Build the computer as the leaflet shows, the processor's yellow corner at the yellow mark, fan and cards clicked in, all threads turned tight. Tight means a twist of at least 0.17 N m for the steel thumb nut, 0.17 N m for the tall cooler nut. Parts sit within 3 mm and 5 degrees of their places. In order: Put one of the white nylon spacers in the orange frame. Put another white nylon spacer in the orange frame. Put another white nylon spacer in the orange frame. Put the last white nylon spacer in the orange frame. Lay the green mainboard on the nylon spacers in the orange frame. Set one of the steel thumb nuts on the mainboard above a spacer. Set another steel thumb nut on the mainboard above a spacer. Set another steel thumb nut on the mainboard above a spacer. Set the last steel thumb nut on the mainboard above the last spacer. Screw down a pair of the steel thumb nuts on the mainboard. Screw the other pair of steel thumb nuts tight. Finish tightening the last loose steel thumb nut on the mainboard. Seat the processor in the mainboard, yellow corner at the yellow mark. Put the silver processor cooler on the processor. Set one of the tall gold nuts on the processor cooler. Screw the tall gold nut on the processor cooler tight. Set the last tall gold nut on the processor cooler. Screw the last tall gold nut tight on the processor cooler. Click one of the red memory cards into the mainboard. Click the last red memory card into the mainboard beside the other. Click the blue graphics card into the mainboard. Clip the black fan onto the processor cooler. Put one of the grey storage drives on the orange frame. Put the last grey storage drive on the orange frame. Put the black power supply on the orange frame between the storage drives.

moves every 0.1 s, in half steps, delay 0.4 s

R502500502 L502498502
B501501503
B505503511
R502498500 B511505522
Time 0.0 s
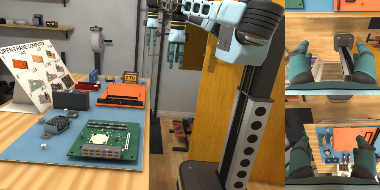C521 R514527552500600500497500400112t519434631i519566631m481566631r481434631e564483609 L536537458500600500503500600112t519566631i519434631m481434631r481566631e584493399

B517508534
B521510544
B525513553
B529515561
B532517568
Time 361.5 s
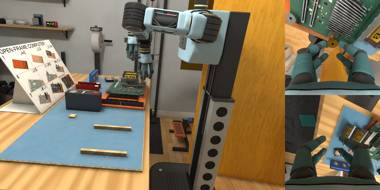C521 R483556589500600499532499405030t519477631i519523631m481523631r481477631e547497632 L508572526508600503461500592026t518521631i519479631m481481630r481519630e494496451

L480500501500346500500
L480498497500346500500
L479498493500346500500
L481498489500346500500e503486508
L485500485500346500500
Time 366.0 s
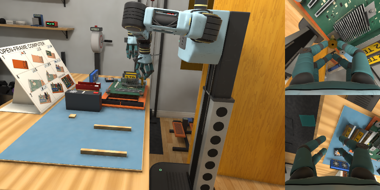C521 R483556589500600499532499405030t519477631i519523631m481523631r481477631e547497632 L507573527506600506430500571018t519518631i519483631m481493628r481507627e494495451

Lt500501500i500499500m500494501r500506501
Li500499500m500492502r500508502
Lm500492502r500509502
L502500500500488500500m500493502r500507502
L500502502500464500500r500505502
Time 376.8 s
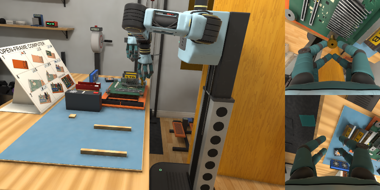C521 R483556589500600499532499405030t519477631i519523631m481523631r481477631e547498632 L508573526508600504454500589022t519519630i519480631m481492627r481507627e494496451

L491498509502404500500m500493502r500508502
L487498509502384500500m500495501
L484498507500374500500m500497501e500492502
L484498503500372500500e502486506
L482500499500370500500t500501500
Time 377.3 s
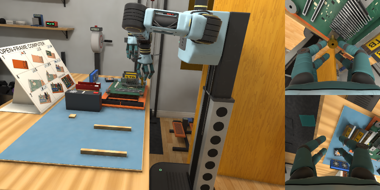C521 R483556589500600499532499405030t519477631i519523631m481523631r481477631e547498632 L508573527507600505437500578026t519521630i519479631m481483630r481516630e494496451

L484500497502380500500
L486500495500394500500t500502500
L492500495500422500500
hold
hold
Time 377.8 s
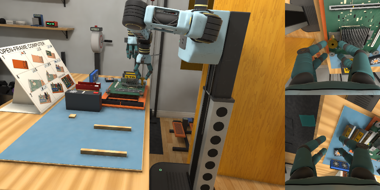C521 R483556589500600499532499405030t519477631i519523631m481523631r481477631e547497632 L505573528501600509401500511026t519521631i519479631m481479631r481521631e494493452

hold
hold
hold
L500498498502496500500t500496500i500505500m500505500r500496500
L500498498502494500500
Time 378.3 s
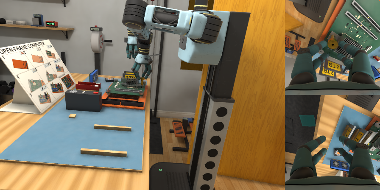C521 R483556589500600499532499405030t519477631i519523631m481523631r481477631e547498632 L502573528496600508412500452027t519522631i519479631m481479631r481521631e494493452

Lt500496500i500505500m500505500
L502498498500498500500t500496500i500501500m500505500r500496500
Lt500501500m500505500r500496501
L502498500500506500500t500501500
L506500502500526500500t500493498i500511497m500508497r500493498
L510500501500554500500t500479492i500530486m500526486r500475486e500498504
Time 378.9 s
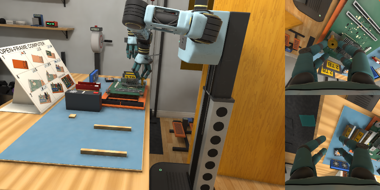C521 R483556589500600499532499405030t519477631i519523631m481523631r481477631e547498632 L502573528496600508414500450021t519519631i519482631m481483631r481517631e494493452

L514500501500586500500t500469483i500543470m500538471r500462471
L518498501500608500500t500468480i500545465m500534470r500465470
L520498499500610500500t500469482i500545467m500532474r500467474
L518498497500594502500t499470483i500544468m500531475r500468475
L512498495500562502500
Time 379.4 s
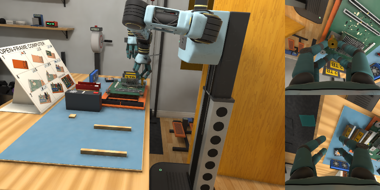C521 R483556589500600499532499405030t519477631i519523631m481523631r481477631e547497632 L502573528497600509406500466017t519517631i519483631m481496627r481506628e494493452

L508498495500534500500
hold
Lt499471484m500530476r500469476
hold
hold
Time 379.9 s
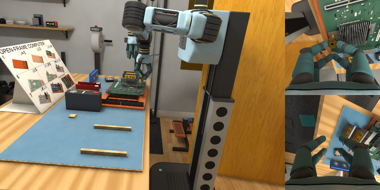C521 R483556589500600499532499405030t519477631i519523631m481523631r481477631e547497632 L505573528502600508404500529016t519516630i519483631m481496627r481506627e494495451

L504498496500512502500
L506498496500522502500e500496500
L508498495500530502500
L508498495500532500500
L506498496500524500500
hold
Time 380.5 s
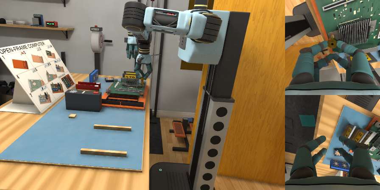C521 R483556589500600499532499405030t519477631i519523631m481523631r481477631e547497632 L505573528503600508406500533016t519516630i519483631m481496627r481506627e494495451

hold
hold
hold
Lt499484494i501525488m500517490r500483490
Lt500501500i500501500m500499500r500499500
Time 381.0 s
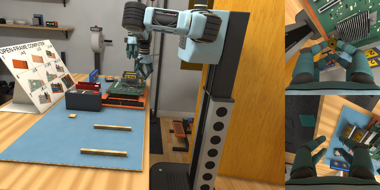C521 R483556589500600499532499405030t519477631i519523631m481523631r481477631e547497632 L506573528505600508413500548016t520516630i519483631m481496627r481506627e494495451

Lt500502500i500498500m500498500r500502500
Lt500504500i500496500m500496500r500504500
Lt499506500i500494499m500489501r500510501
Lt499507500i500494499m500487502r500512502
Lt499503500i500497499m500487503r500511502
Lt499503500i500499500m500491502r500508502
L496488494502498500500t499505501i500498501m500492502r500507502
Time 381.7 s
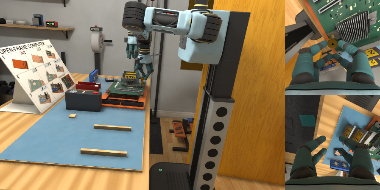C521 R483556589500600499532499405030t519477631i519523631m481523631r481477631e547497632 L506573528504600508413500549024t520520631i519480632m481493627r481509628e494495451

L485468489502492500500i500498500r500505501
L462456475504478500500t500502501i500499500
L433458457506460498500t500499500e504482440
L406470440508444497500e507488423
L389482431508436497500e510492417
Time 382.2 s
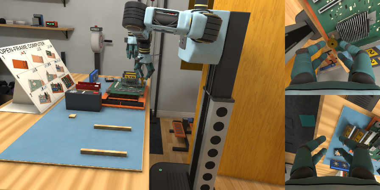C521 R483556589500600499532499405030t519477631i519523631m481523631r481477631e547497632 L506572528504600508413500549034t518526631i519475631m481477631r481523631e494495451

L385490428510434497500e513500423
L385496428510432499500
L385498430510432501500
L387500430508432501500
L387500428508432501500
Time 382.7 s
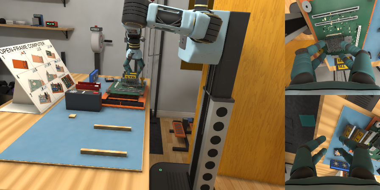C521 R483556589500600499532499405030t519477631i519523631m481523631r481477631e547497632 L489565518502599514402500518035t518526631i519475631m481475631r481525631e495492438

L385500428508432503500e512506465
L385498428508432505500e508504475
L385498430508432505500e505502486
L385498430507432508500e502506494
L387500432507432508500e498508502
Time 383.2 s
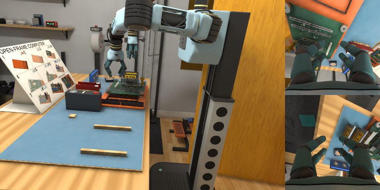C521 R483556589500600499532499405030t519477631i519523631m481523631r481477631e547497632 L465565504495598520405501470035t518526631i519475631m481475631r481525631e498494425

L387504432507432510500e495508510
L387512432507432510500
L389524433505434510500
L395540437503436510500
L410548446503446510500
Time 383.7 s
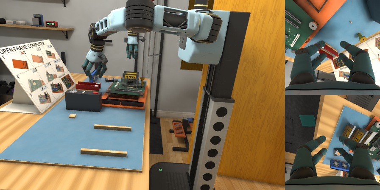C521 R483556589500600499532499405030t519477631i519523631m481523631r481477631e547497632 L443565491483597520427501432035t518526631i519475631m481475631r481525631e499495422

L433552461501458508500
L458542475500474506500
hold
L494510496
hold
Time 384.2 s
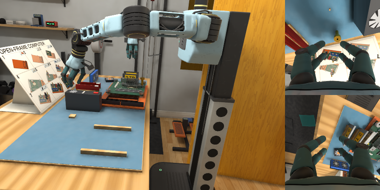C521 R483556589500600499532499405030t519477631i519523631m481523631r481477631e547497632 L418572476470595511468501405035t518526631i519475631m481475631r481525631e497500427

hold
hold
L502508500500490502500
L500516502500482502500
L500524502
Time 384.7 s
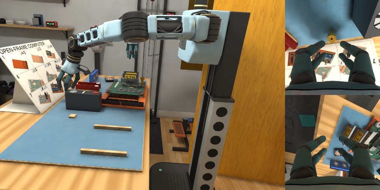C521 R483556589500600499532499405030t519477631i519523631m481523631r481477631e547497632 L414577474467594509476501403035t518526631i519475631m481475631r481525631e496504431

L500528502498490500500t500494500i500506500m500506500r500494500
L502524502t500497500i500502500m500502500r500498500
L504516500t500495499i500507498m500508498r500493498
Lt500495500i500505500m500505500r500495500
hold
Lt500496501i500503501m500503501r500497501
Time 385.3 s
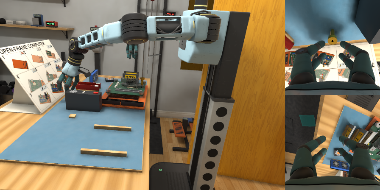C521 R483556589500600499532499405030t519477631i519523631m481523631r481477631e547497632 L413580474466594506483500401033t518525631i519475631m481476631r481524631e495506433

Lt500501500i500498500m500504500r500496500
Lt500498499i500503499m500503499r500498499
Lt500494497i500509497m500507497r500494497
L504486500t500491497i500514496m500510496r500490496
L508462503i500513495m500509496e502474494
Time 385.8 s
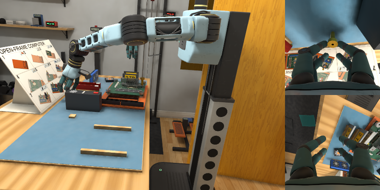C521 R483556589500600499532499405030t519477631i519523631m481523631r481477631e547497632 L413582475466594505484500401021t518519631i519481631m481483631r481518631e495507434

L527448520500508502500t500492498i500513496r500493498e501462482
L555454544500520500500m500503499e506460476
L579468567500530500500e506464476
L590478580500536500500
L596482586502538498500
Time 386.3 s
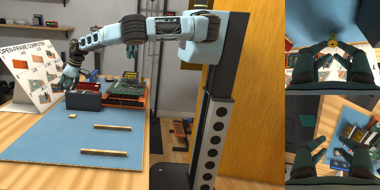C521 R483556589500600499532499405030t519477631i519523631m481523631r481477631e547497632 L414582475466594505484500401019t518517630i519482631m481491628r481510628e495506434

L596484588500538498500
L598484587500538498500
L598484587500538498500e499482512
L598484587502538498500e497486516
L596484588500538498500e496486524
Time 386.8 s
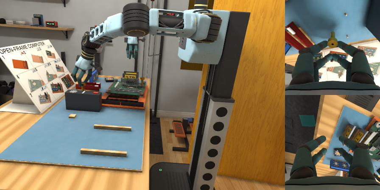C521 R483556589500600499532499405030t519477631i519523631m481523631r481477631e547497632 L428574488467594511466499406019t518517631i519482631m481493627r481507628e496498429

L596486588500540500500e494488530
L596486586500540500500e493490539
L596486586500538500500e493492543
L594484584500536498500e493494547
L585486576502534498500e495496542
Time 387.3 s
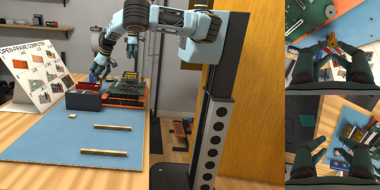C521 R483556589500600499532499405030t519477631i519523631m481523631r481477631e547497632 L447570507471594519442499419019t518517631i519482631m481493627r481507628e496494431

L573488563502528498500
L553492542502520500500
L532494524500512500500
hold
hold
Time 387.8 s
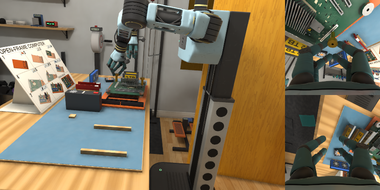C521 R483556589500600499532499405030t519477631i519523631m481523631r481477631e547497632 L466568525477594526422499437019t518517631i519482631m481493627r481507628e495492440

L502498498
hold
hold
hold
L503508492500500494500
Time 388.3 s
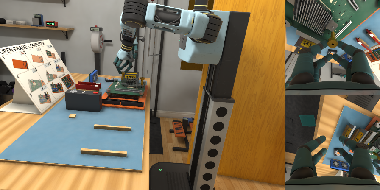C521 R483556589500600499532499405030t519477631i519523631m481523631r481477631e547497632 L473567531480594528417499444019t518517631i519482631m481493627r481507628e494492443

L505514486499500490500
L505518486
L505516490
L504512496500500498500
L502510498
L502510498
L502508498
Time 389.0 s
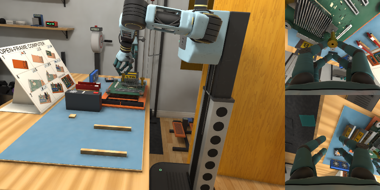C521 R483556589500600499532499405030t519477631i519523631m481523631r481477631e547497632 L473569529484595528417502444019t518517631i519482631m481493627r481507628e494493442

hold
L502502498
Li500514495
hold
hold
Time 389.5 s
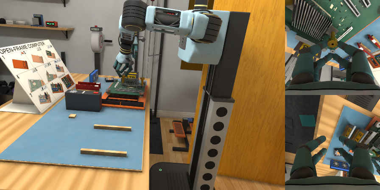C521 R483556589500600499532499405030t519477631i519523631m481523631r481477631e547497632 L473571529485595528417503444019t518517631i519482631m481493627r481507628e494495442

L506498500494530500500
L510498501486562501500
L514498501482600501500
L518500503480628499500e498518530
L522500498480644501500e498516536
L522500496480648503500t500495498i500511496r500499499e499514546
L520500493482634507500t500498500i500504499m500501500r500499500e501508540
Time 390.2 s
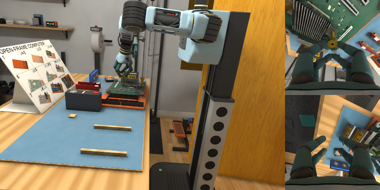C521 R483556589500600499532499405030t519477631i519523631m481523631r481477631e547497632 L474572529487595527413502451018t518517631i519482631m481493627r481507628e494496443

L518500493485610509500t500501500i500499500m500499500r500501500
L512500493489572509500t500503500i500497500m500497500r500503500
Lt500504500i500496500m500495500r500505500
L504500498r500504500
Lt500501500m500494501r500506501
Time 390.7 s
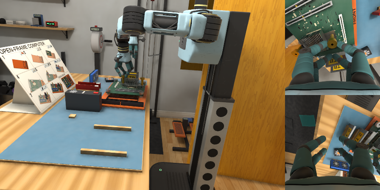C521 R483556589500600499532499405030t519477631i519523631m481523631r481477631e547497632 L478572529507599513412500548019t518517631i519482631m481493628r481507628e494499450

Lt500501500i500500499m500492502r500507502
Li500501500m500492503r500508503
L500498500500484500500m500493502
L498498502500456500500r500505501
L494498504500420500500m500497501r500503501e500494504
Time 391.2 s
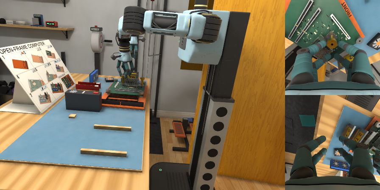C521 R483556589500600499532499405030t519477631i519523631m481523631r481477631e547497632 L479572529506600506431500573027t518521631i519478631m481489628r481512628e494499453

L488498505500386500500
L484498503500364500500e502482502
L480500499500352500500e502480506
L480500495500348500500e503478508
L481498491500346500500e503480510
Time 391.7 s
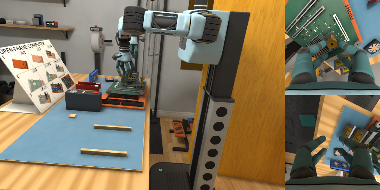C521 R483556589500600499532499405030t519477631i519523631m481523631r481477631e547497632 L479572529505600507418500557027t518522631i519478631m481479630r481521631e494498453

L483498487500346500500e503482510
L487498483500344502500e503484510
L489498481500344502500e503484512
L494498478500346500500e505480510
L498498476500346500500
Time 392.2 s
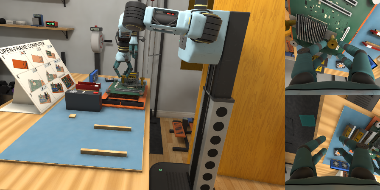C521 R483556589500600499532499405030t519477631i519523631m481523631r481477631e547497632 L474572530497600508409500459027t518522631i519478631m481478631r481522631e494494454

L504498476500346500500
L508500475500346500500e505484510
L512498477500346500500
L517498481500346500500
L521498485500344500500e503490512
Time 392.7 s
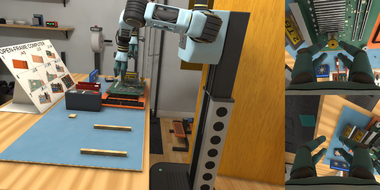C521 R483556589500600499532499405030t519477631i519523631m481523631r481477631e547497632 L472572526492600500496500400027t518522631i519478631m481478631r481522631e495490456

L523498490500344500500e505486510
L524498494500346500500e505486512
L524500498500346500500e505486514
L522498504500346500500
L521498507500356500500t500495500i500505500m500505500r500495500
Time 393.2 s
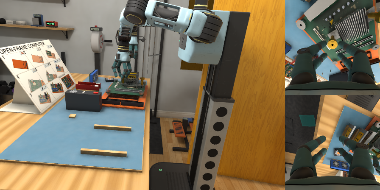C521 R483556589500600499532499405030t519477631i519523631m481523631r481477631e547497632 L474572522496600493588500452027t518522631i519478631m481478631r481522631e496488457

L517498509500374500500
L510498505500424500500t500495500i500506500m500505500r500495500
L504500498500492500500t500499500i500502500m500501500r500499500
L495500492500558500500t500497498i500507497m500505498r500495498e498508500
L489500489500608500500t500493497i500512495m500509496r500491496e498510498
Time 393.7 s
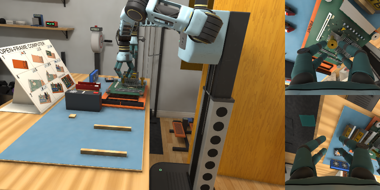C521 R483556589500600499532499405030t519477631i519523631m481523631r481477631e547497632 L478572522504600493588500548027t518522631i519479631m481478631r481522631e497484459

L485498489500636500500t500491496i500515494m500512495r500488495e496514498
L481498491500648500500t500492498i500513495m500508497e496514494
L480498495500652500500i500514495m500505498r500495498e496514494
L480498501500654500500e496516494
L480498507500656502500t500492497e496516494
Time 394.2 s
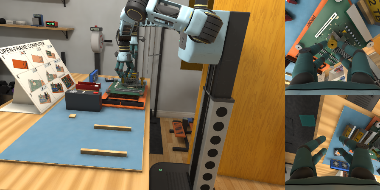C521 R483556589500600499532499405030t519477631i519523631m481523631r481477631e547497632 L479572522506600494575500566020t518518631i519482631m481485630r481515630e497485459

L483498511500656502500e495518492
L487498515500656500500e496518494
L491498517500654500500e496518494
L495498518500654500500e496518494
L499496520502654500500e497514488
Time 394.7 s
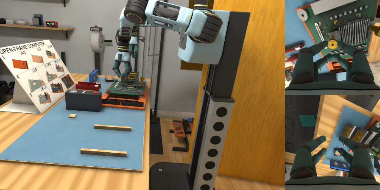C521 R483556589500600499532499405030t519477631i519523631m481523631r481477631e547497632 L474572522497600492590500457018t518517631i519483631m481493627r481507627e496487458

L506496522502654500500e496518494
L509498519502654500500e496520494
L513498517500654502500e496522494
L517498515502654502500e497518490
L521496511500654500500
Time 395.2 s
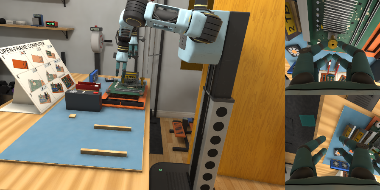C521 R483556589500600499532499405030t519477631i519523631m481523631r481477631e547497632 L472572525492600499512500401018t518518631i519483631m481493627r481507627e495491456

L522496506500654500500
L524496502500656500500e498522498
L526496496502656500500e498518498
L524496492502644500500t500495499i500506498m500501500r500499500e498514500
L519496491500626500500t500501500i500501500m500499500r500499500e500512498
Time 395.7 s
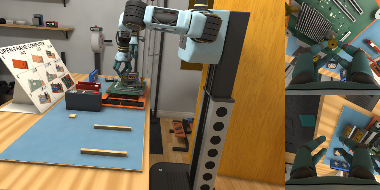C521 R483556589500600499532499405030t519477631i519523631m481523631r481477631e547497632 L474572530496600508411500454018t518518631i519483631m481493627r481507627e494494454

L513498491500592500500t500502500i500498500m500498500r500502500e500506502
L510498493500554500500t500504500i500497500m500496500r500504500e500504502
Le500502502
hold
Lt500499500m500495502r500506502
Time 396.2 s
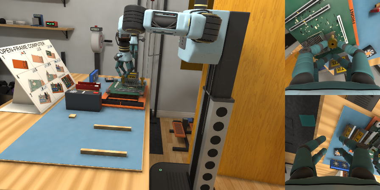C521 R483556589500600499532499405030t519477631i519523631m481523631r481477631e547497632 L479572529505600507417500555020t518518631i519482631m481493627r481507627e494498453

Lt500499500m500493503r500508503
L502500498500494500500t500500501m500492503r500509503
L498502502500470502500t500501500i500499500m500493502
L494502504500438502500r500504501
L490502505500400502500m500497501r500503501
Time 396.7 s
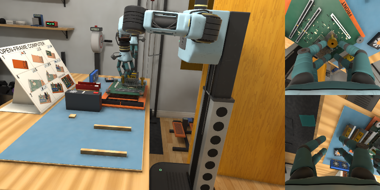C521 R483556589500600499532499405030t519477631i519523631m481523631r481477631e547497632 L480572529507600506432500573026t518522631i519479631m481488628r481511628e494498453

L486500503500372500500e500490506
L482500501502356500500e501482508
L480498499502348500500m500499500e502478506
L479498493502346500500e502480506
L481498489500346500500e503484510
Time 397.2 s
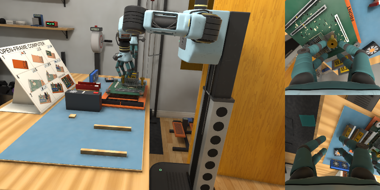C521 R483556589500600499532499405030t519477631i519523631m481523631r481477631e547497632 L478572530504600507414500550027t518522631i519478631m481480631r481520631e494498453

L485498485500346500500e503484510
L487498481500346500500e503484512
L492498478500346500500e505480510
L496498476500346500500e505482510
L502498476500344500500e505482510
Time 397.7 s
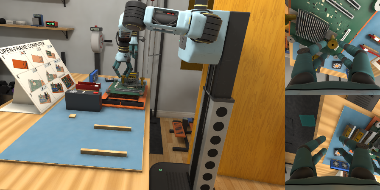C521 R483556589500600499532499405030t519477631i519523631m481523631r481477631e547497632 L474573530496600508409500458027t518522631i519478631m481478631r481521631e494494454

L506498476500344502500
L510498477500344502500
L515498479500346500500e503492508
L519500483502346500500e503490510
L521500487502346500500e503490510
